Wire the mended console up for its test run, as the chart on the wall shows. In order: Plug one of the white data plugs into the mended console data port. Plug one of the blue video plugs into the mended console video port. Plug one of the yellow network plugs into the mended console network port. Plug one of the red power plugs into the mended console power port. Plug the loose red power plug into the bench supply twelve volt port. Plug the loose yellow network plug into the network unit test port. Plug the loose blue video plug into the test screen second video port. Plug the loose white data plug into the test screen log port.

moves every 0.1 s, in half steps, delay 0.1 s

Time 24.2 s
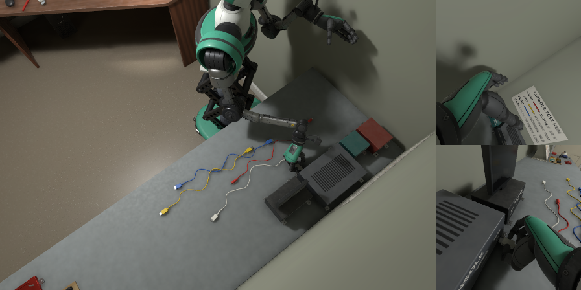C567 R576861367534588467426504433006t518531607i518560609m506545563r490543556l478542551e499823430 L613756470521512403403490478096t515512623i521394624m504394625r487393622l472396602e553820551

hold
R502500498
R502500496
R504498494
R505498492
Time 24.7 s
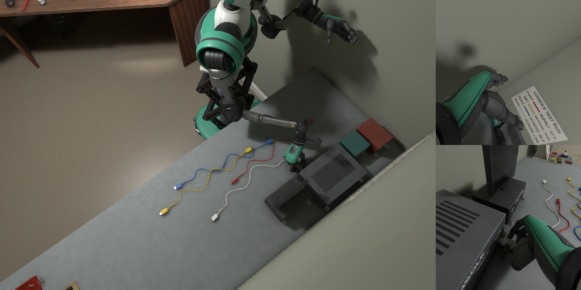C567 R577861367534588467426504433006t518532607i518560609m506545563r490543556l478542551e500823430 L613756470521512403403490478096t515512623i521394624m504394625r487393622l472396602e553820551

R505500492
R505500492
Ri501493496
R504498496t501504498i501492496
R504500496t502505498i502491495
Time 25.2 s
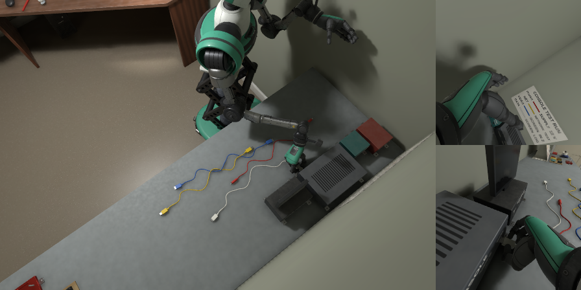C567 R577861366534588467426504433006t517532606i518560609m506545563r490543556l478542551e501823430 L612756471521512403403490478096t515512623i521394624m504394625r487393622l472396602e553820551

Ri502490495
Rt502507497i502489494
Rt502508496
hold
R502500498
R500500500
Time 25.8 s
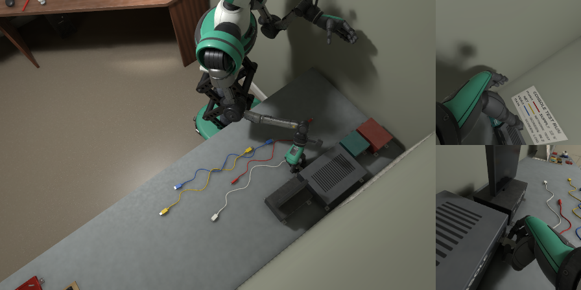C567 R578861366534588467426504433006t517532606i518560609m506545563r490543556l478542551e501823430 L612756471521512403403490478096t515512623i521394624m504394625r487393622l472396602e553820551

R502498500
R504496500
R506494502
R508492503
R508496503
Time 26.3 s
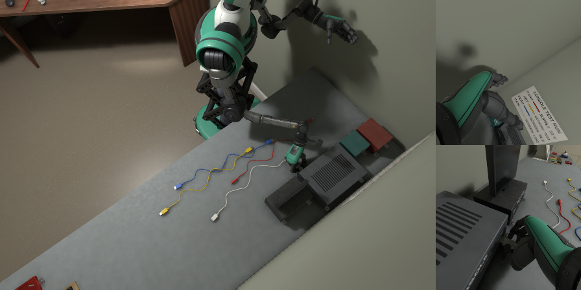C567 R578860366534588467425504433006t517532607i518560609m506545563r490543556l478542551e501823430 L612756470521512403403490478096t515512623i521394624m504394625r487393622l472396602e553820551

hold
R504500500
R502498498
R502500496
R502502494
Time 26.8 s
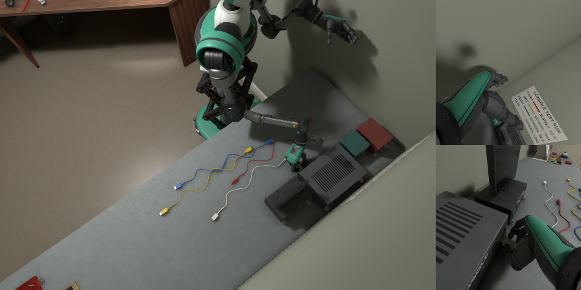C567 R578860366534588467425504433006t518532607i518560608m506545563r490543556l478542551e501823430 L612756470521512403403490478096t515512623i521394624m504394625r487393622l472396602e553820551

R504502494
hold
hold
hold
R502502498
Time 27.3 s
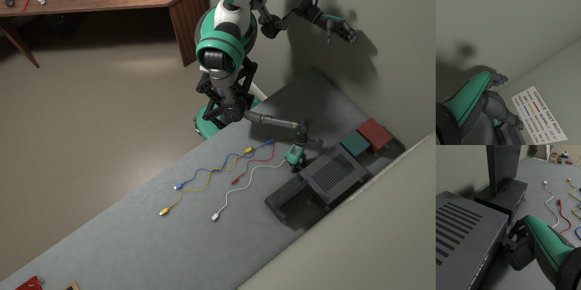C567 R578860366534588467425504433006t517532607i518560608m506545563r490543556l478542551e502823430 L612756471521512403403490478096t515512623i521394624m504394625r487393622l472396602e553820551

R500502500
R498504500
R496508498
R496508498t502505497i502491495
R496508496t501504498i501492496
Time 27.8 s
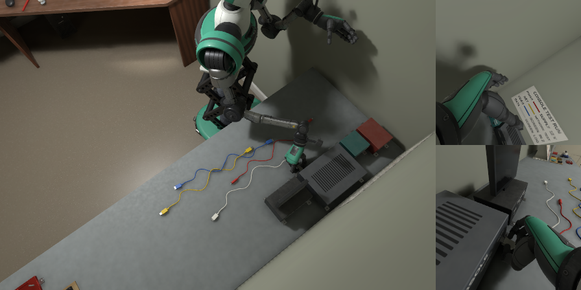C567 R578861366534588467426504433006t518532607i518560608m506545563r490543556l478542551e501823430 L613756471521512403403490478096t515512623i521394624m504394625r487393622l472396602e553820551

R498506498
R500504498t501506497i502491495
R502500498t501507496i502490495
R502498496t501508496i502490494
R504498494
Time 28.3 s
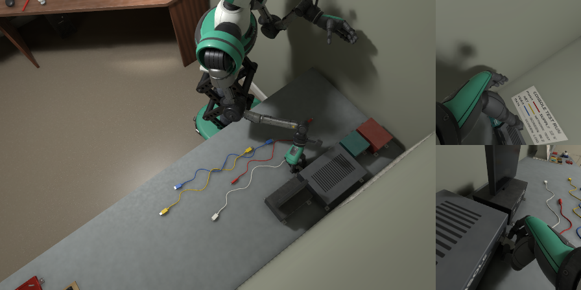C567 R577862366534588467426504433006t519531607i518560608m506545563r490543556l478542551e501823430 L612756471521512403403490478096t515512623i521394624m504394625r487393622l472396602e553820551

hold
hold
hold
R502500496
R502498498
R502496498
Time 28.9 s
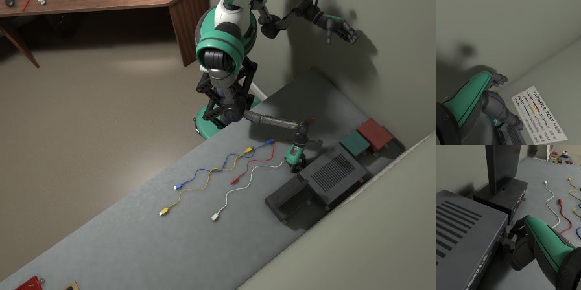C567 R578861366534588467426504433006t519531607i518560608m506545563r490543556l478542551e501823430 L612756471521512403403490478096t515512623i521394624m504394625r487393622l472396602e553820551

R504496496
hold
hold
hold
R504498496t501511494i502488494
R506498494t502519489i504481488m500500501r500500501l500500501
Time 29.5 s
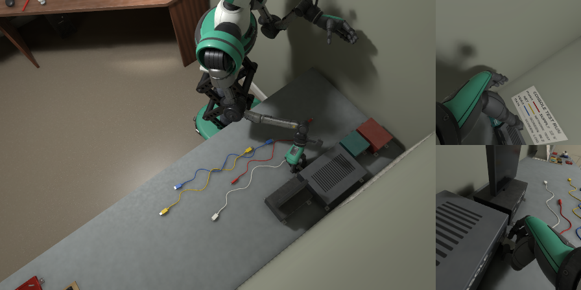C567 R578861366534588467426504433006t518531607i518560608m506545563r490543556l478542551e501823430 L612756471521512403403490478096t515512623i521394624m504394625r487393622l472396602e553820551

R511496493t503524485i506477484
R513496491m501500500
R513496489t503525484i506476483m500500499r500500499l500500499
hold
hold
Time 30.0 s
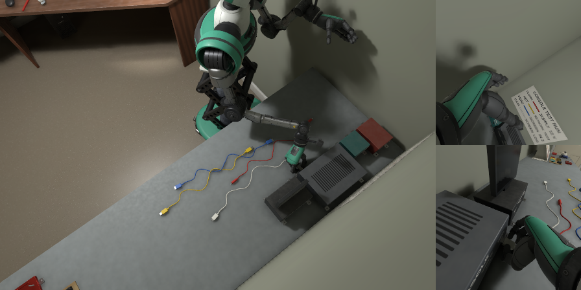C567 R578861365534588467425504434006t517532607i518560608m506545563r490543556l478542551e502822430 L612756471521512403403490478096t515512623i521394624m504394625r487393622l472396602e553820551

hold
R511498493
hold
hold
hold
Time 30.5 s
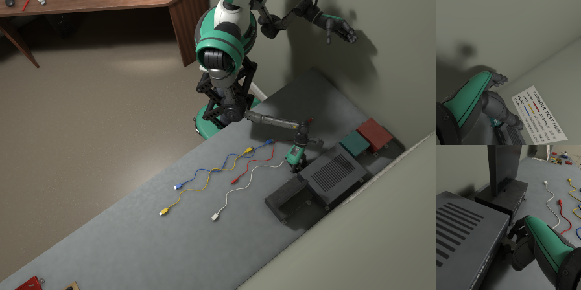C567 R578861365534588467425504434005t516532607i518560608m506545563r490543556l478542551e502822430 L612756471521512403403490478096t515512623i521394624m504394625r487393622l472396602e553820551

hold
R504500498t505521487i505478486
R500500504t505518489i504481489
R495502508t504516490i504483490
R491502509t502514491i503485491
R489502509t501510494i502489494
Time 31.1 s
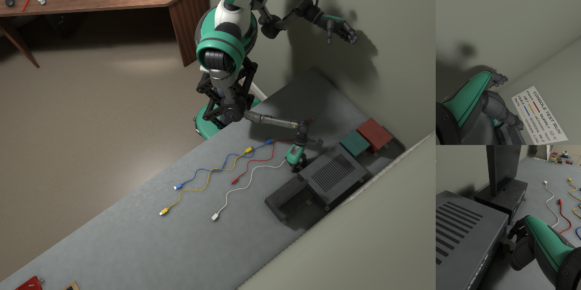C567 R578861366534588467426504433006t519531608i518559609m506545563r490543556l478542551e501823430 L613756470521512403403490478096t515512623i521394624m504394625r487393622l472396602e553820551

R491500509t500506496i501493496m500500499r499501499
R496498506t500505497i501494497
R498498504
Ri501494497
R500500500m500500501r500499500
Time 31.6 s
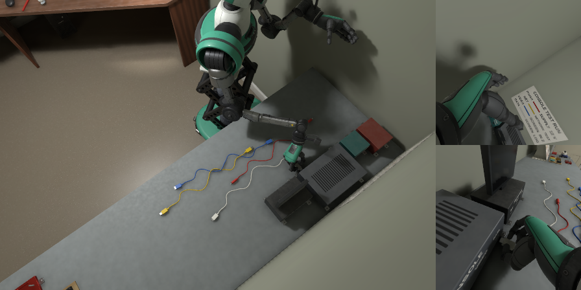C567 R576861368534588467426504433006t519531607i519559609m506545562r489544555l478542551e499824431 L613756470521512403403490478096t515512623i521394624m504394625r487393622l472396602e553820551

R498498502r500499501
R489494513
R480488527
R473486536e467510512
R469486540500498500500e461508511
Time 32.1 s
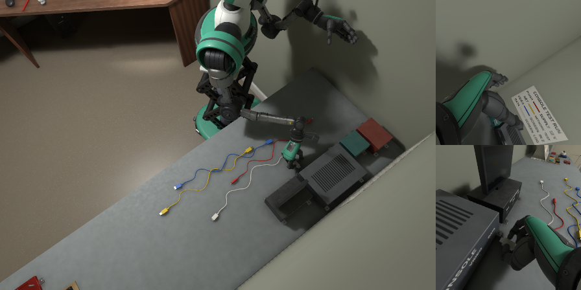C567 R574859371534588467426504433006t519531607i518559609m506545563r490543556l478542551e497824433 L613756470521512403403490478096t515512623i521394624m504394625r487393622l472396602e553820551

R467490542498488500500l501500501
R469492544496478502500t500506496i502493496
R473500544496472504500t500507496i502492496
R477506541496470504500t500504497i501494497
R484516529498476502500
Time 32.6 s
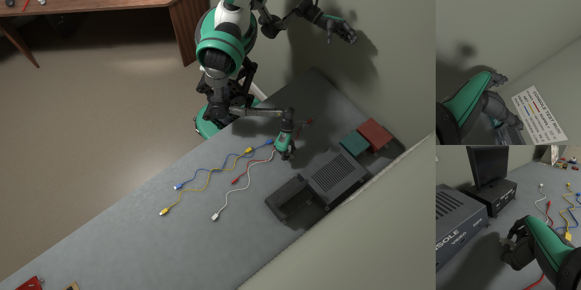C567 R566858384539588471440501420006t519531607i519559609m506545563r490543556l478542551e480826436 L612756470521512403403490478096t515512623i521394624m504394625r487393622l472396602e553820551

R491522515498486500500
R498524506500494500500
R500526502
R500524500
R500524500
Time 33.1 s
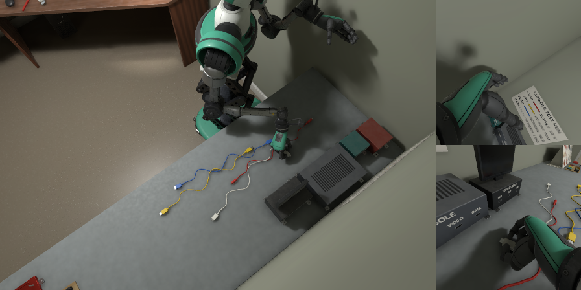C567 R565864386540588474445500416006t520531607i518559608m506545563r490543556l478542551e476826437 L613756470521512403403490478096t515512623i521394624m504394625r487393622l472396602e553820551

R498516500
Rt498505497i501493497
Rt498506497i501492497
Rt497507496i501491496
Rt498506497i501493497
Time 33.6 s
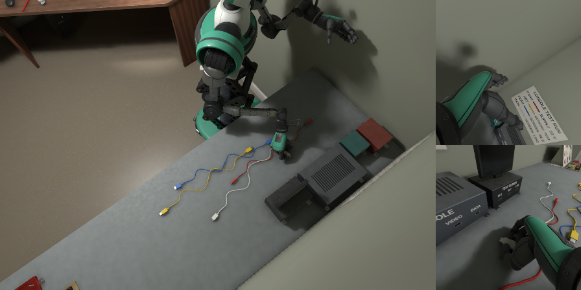C567 R565865386541587473445500416006t520531607i518560608m506545563r490543556l478542551e476826437 L612756471521512403403490478096t515512623i521394624m504394625r487393622l472396602e553820551

Rt500502499i501497499
Rt500499500i500501500
Rt500498500
Rt500497500i500502500
Rt500497500i500503500
R500500500t498494500i499507500m500500502r500499501l500499501
Rt497493500i499509500m500499506r500498504l500500503
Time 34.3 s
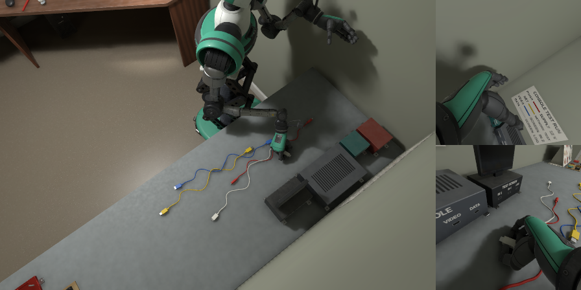C567 R564866386540588474445500417011t521528606i518563608m506545563r490543557l478542551e476826437 L613756470521512403403490478096t515512623i521394624m504394625r487393622l472396602e553820551

Rt497496500i499508500m500498507r500499503l501498505
Rt498499500i499504500m500499507r501497504l500499503
Ri500501500m500500505r500499505l501498503
Rl501499503
Ri500499500m500500502r500501503
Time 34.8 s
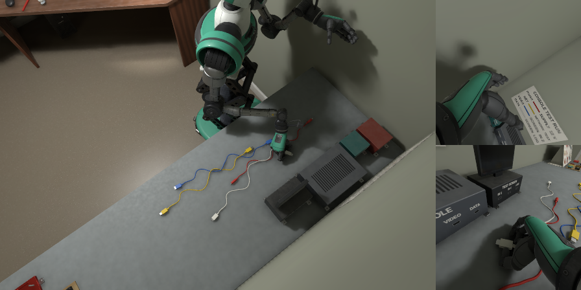C567 R564866386540588474445500417019t517523606i517571608m506543573r490540563l479539557e476826437 L613756470521512403403490478096t515512623i521394624m504394625r487393622l472396602e553820551

Rm500500501l500500502
R500496500r500500501
R494486504r500500501e490498493
R487474509
R481466513
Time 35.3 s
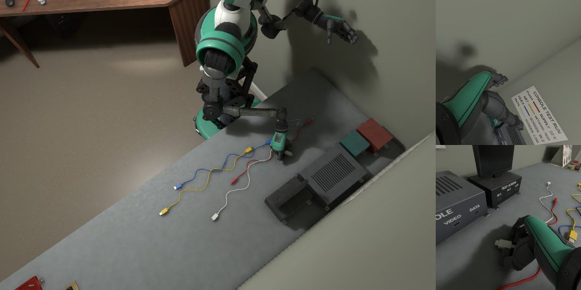C567 R564864386540588474445500417019t517523606i517570608m506543574r490540566l479539559e475826437 L613756470521512403403490478096t515512623i521394624m504394625r487393622l472396602e553820551

R477464512
R473460516
R471460518
R473466516
R479476513
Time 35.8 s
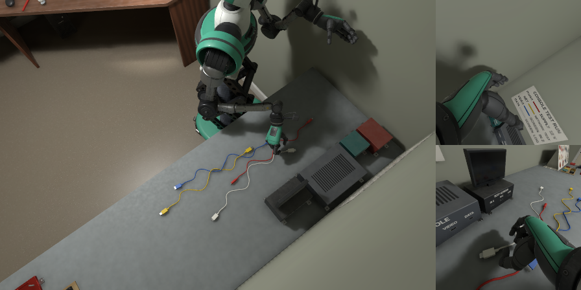C567 R557854391540588474445500416019t517523606i517570608m506543574r490540566l479539559e468825438 L613756470521512403403490478096t515512623i521394624m504394625r487393622l472396602e553820551

R487486507
hold
hold
hold
hold
R504500498498484500500e481492481
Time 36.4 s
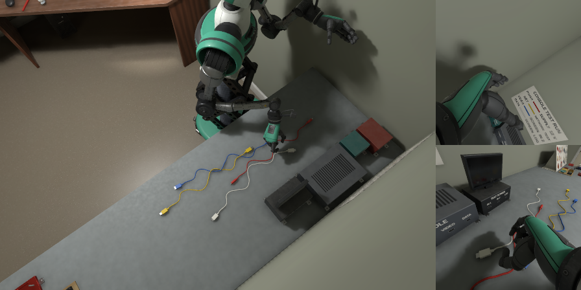C567 R555852392540588474445500417019t517523606i517570608m506543574r490540566l479539559e467824439 L613756470521512403403490478096t515512623i521394624m504394625r487393622l472396602e553820551

R506500496498468500500
R509500493500454500500
R511498491500446500500
R513498491500442498500e444454444
R513498491500444498500e448450440
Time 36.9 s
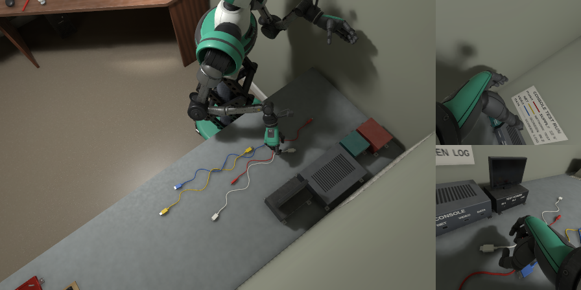C567 R558852391547588491482500402019t517523606i517570608m506543574r490540566l479539559e455817428 L612756470521512403403490478096t515512623i521394624m504394625r487393622l472396602e553820551

R511498493500454498500
R508498495500466500500
R504498498500480500500
hold
hold
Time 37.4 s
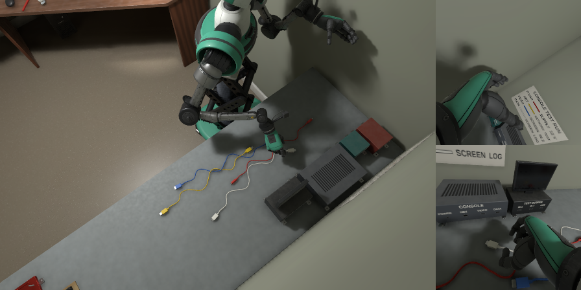C567 R560852390548588504508500400019t517523606i517570608m506543574r490540566l479539559e449810421 L613756470521512403403490478096t515512623i521394624m504394625r487393622l472396602e553820551

hold
hold
R518514501
R536530502500502500500
R546540503
R544542505500502500500
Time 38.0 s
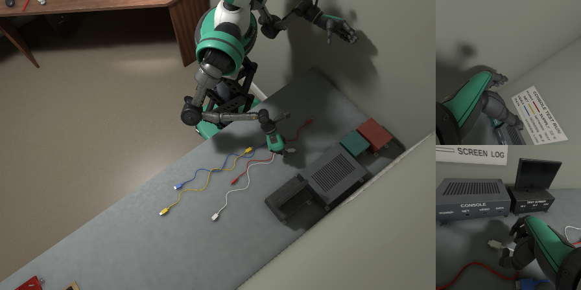C567 R564856390548588503507500400019t517523606i517570608m506543574r490540566l479539559e455814421 L612756470521512403403490478096t515512623i521394624m504394625r487393622l472396602e553820551

R530542504e532518506
R516540503e518510505
R504532500e508504505
R500522500e504504504
hold
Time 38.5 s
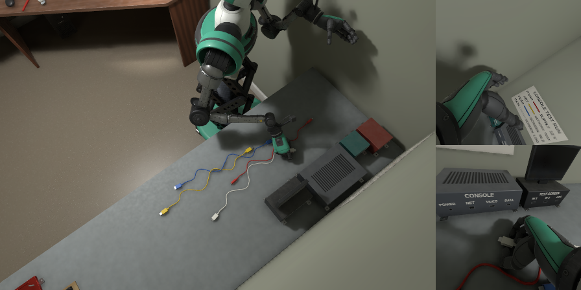C567 R570866391548588503507500400019t517523606i517570608m506543574r490540566l479539559e460817423 L612756470521512403403490478096t515512623i521394624m504394625r487393622l472396602e553820551

R500504500
Rt499500500i500501500
hold
Rt499503500i500498500
Rt499505501i500496501
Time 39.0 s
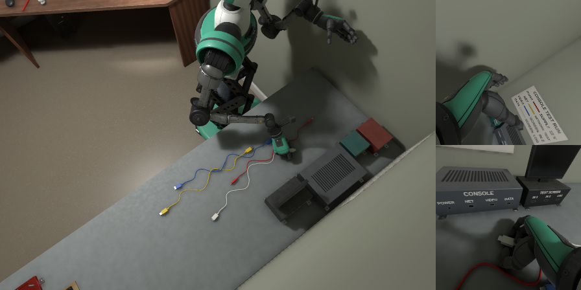C567 R570867391548587503507500400019t518523606i517570607m506543574r490540566l479539559e460817423 L612756470521512403403490478096t515512623i521394624m504394625r487393622l472396602e553820551

Rt500505500
Ri501495500
R500504500i501495500
Rt500502500i501495500
Rt500503500i500495500
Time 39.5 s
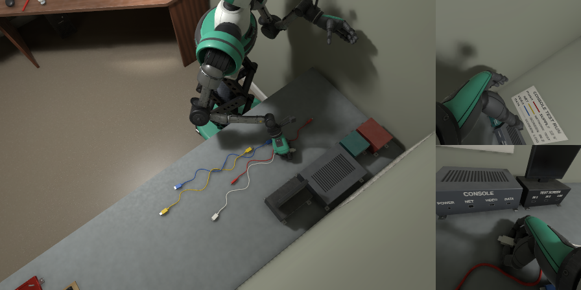C567 R570867391548588503507500400011t518528606i518564608m506543574r490540566l479539559e460817423 L612756470521512403403490478096t515512623i521394624m504394625r487393622l472396602e553820551

Rt500503500i500495500
Rt499504500i500495500
Rt499499500i500499500
Rt500504498i501496498m500500499r500500499l500500499
Rt500508497i501492496m500500497r500500497l501500497
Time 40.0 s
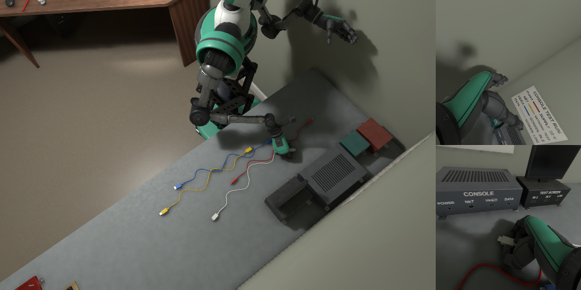C567 R570867391548587503507499400007t518530606i518560608m506543574r490540566l479539559e460817423 L612756470521512403403490478096t515512623i521394624m504394625r487393622l472396602e553820551

Rt501510496i502490495m500500497
Rm500500497r500500497l501501497
Rm500500497r500500497
Rm500500497r500500497l500500498
Rm500500497r500500497l500500498
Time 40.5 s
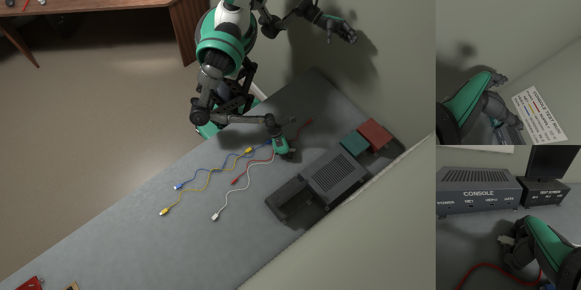C567 R570867391548588503507499400005t519532606i519560608m506543568r490540561l479540555e460817423 L612756470521512403403490478096t515512623i521394624m504394625r487393622l472396602e553820551

R500500500
R500484500m500500497r500501497l500501498
R500464500502502500500
R498446498502514498500t500505497i501492496m500500497l500501498
R494440498500526498500t499503499i500495498m500501498r499501499
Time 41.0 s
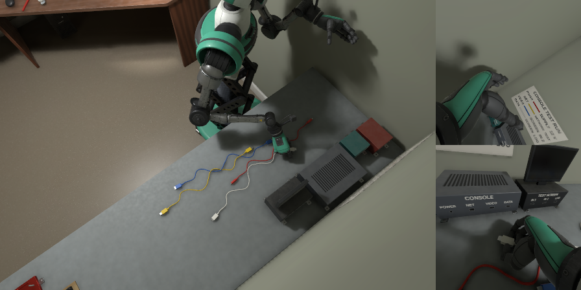C567 R570861391549587502503500400005t519532606i519560608m506544564r490541557l479541552e460818423 L613756470521512403403490478096t515512623i521394624m504394625r487393622l472396602e553820551

R492444497500540498500t499503498i500494497l500501499e528520526
R490454495502548498500t500504498i501493497r500501499e542524531
R492462493502552498500t500505497i501492496m500501500r500502499e554528536
R493470491502554500500t500506497i502491496e562528536
R495486488502554502500t500507496i502490495e570522531
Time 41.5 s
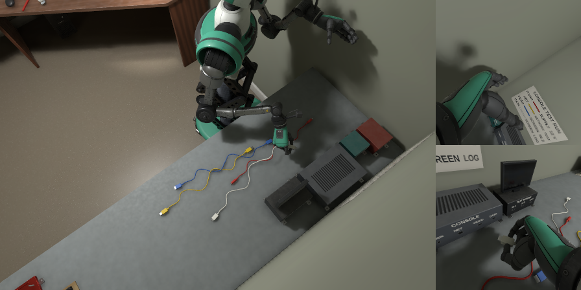C567 R567849388547586483463502407006t518532606i518561608m506545563r490543556l478542551e471824431 L613756470521512403403490478096t515512623i521394624m504394625r487393622l472396602e553820551

R499502484504554504500t500508496e576516525
R501520480505554508500
R504534476507552509500t500507497i501491495
R508542470507544509500t501508496i502490494
R514542469506536506500t501507496i502491495
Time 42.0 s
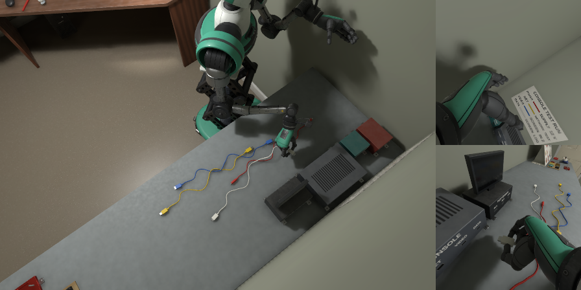C567 R567855382531590469425503433006t518532607i518560608m506545563r490543556l478542551e491826436 L613756470521512403403490478096t515512623i521394624m504394625r487393622l472396602e553820551

R516536473504524504500i502490495
R516528477502512502500t500508496i501490494
R511516487500504500500
R504504496500502500500
R500498500t500507496i502491495
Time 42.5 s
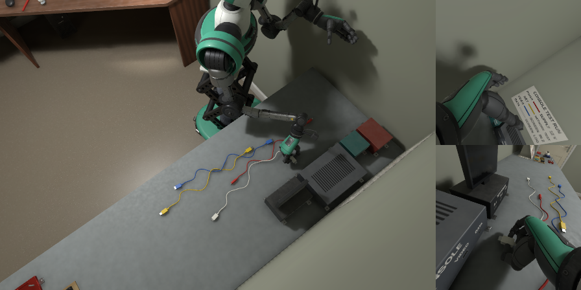C567 R570861377525591467418502443006t518532606i518561608m506545563r490543556l478542551e499825436 L613756470521512403403490478096t515512623i521394624m504394625r487393622l472396602e553820551

Rt500503498i501494497m500500499
hold
Rm500499500
Rm500500501
Rm500500501
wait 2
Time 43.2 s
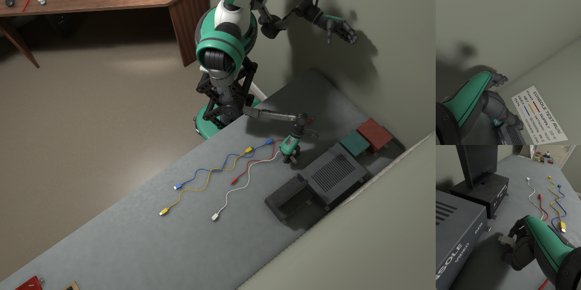C567 R570861377525591467418502443006t518532606i518561608m506545563r490543556l478542551e499825436 L613756470521512403403490478096t515512623i521394624m504394625r487393622l472396602e553820551

R509500489498500504500
R520500475496502506500
R524500470494502506500
R524500472496502504500
R520498475
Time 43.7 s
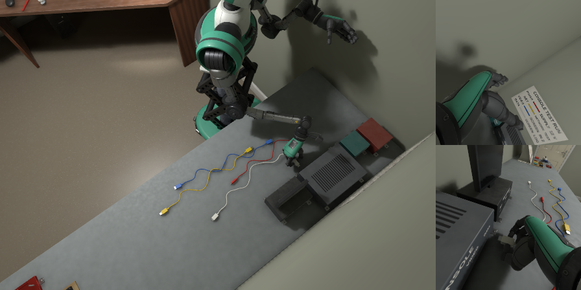C567 R574861372521591464417497444006t518532606i518561608m506545563r490543556l478542551e505823433 L613756470521512403403490478096t515512623i521394624m504394625r487393622l472396602e553820551

R515498479498500502500
R509500487
hold
R500498500
hold
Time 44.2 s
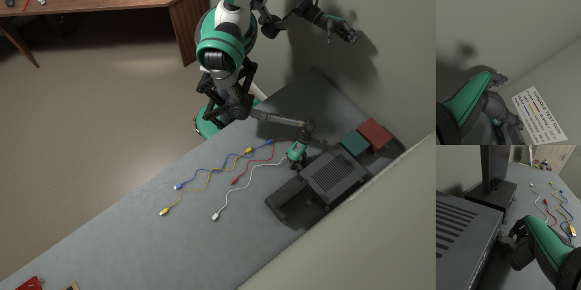C567 R576861369520591463417496444006t518532606i518561608m506545563r490543556l478542551e508821431 L613756470521512403403490478096t515512623i521394624m504394625r487393622l472396602e553820551

hold
R502498500
R504498498
R504498494
R505500492
R505500492
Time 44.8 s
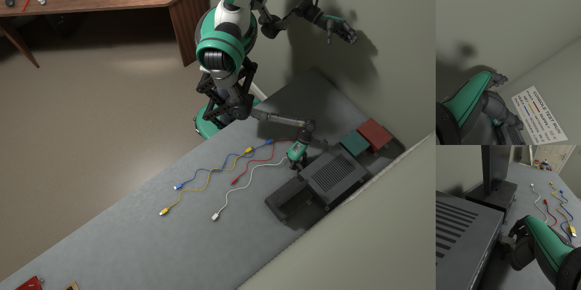C567 R577861368521591463417496444006t518532606i518561608m506545563r490543556l478542551e509821431 L613756470521512403403490478096t515512623i521394624m504394625r487393622l472396602e553820551

R506498494
hold
R504498496i501493496
Rt500504498i501492495
Rt500505498i502491495
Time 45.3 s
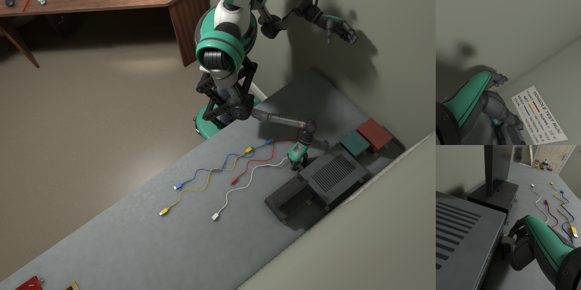C567 R578861367520591463417496444006t517532606i518561608m506545563r490543556l478542551e510820431 L612756471521512403403490478096t515512623i521394624m504394625r487393622l472396602e553820551

Rt501506498i502490495
Rt501507497i502489494
Rm500500499
R502500500
R500500502
R502498502
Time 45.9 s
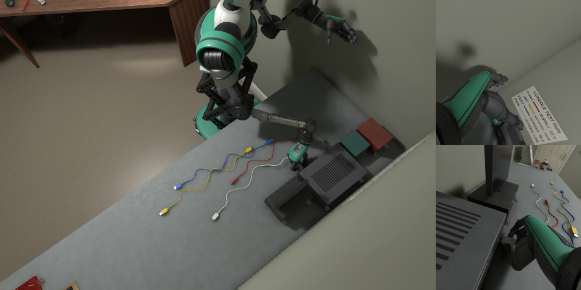C567 R578861367521591463417496444006t517532606i518561608m506545562r490543556l478542551e510820431 L612756470521512403403490478096t515512623i521394624m504394625r487393622l472396602e553820551

R504496502
R506492504t501504498i502491496
R508492505t501507497
Rt500508496i502490495
Rt500509496i502489495
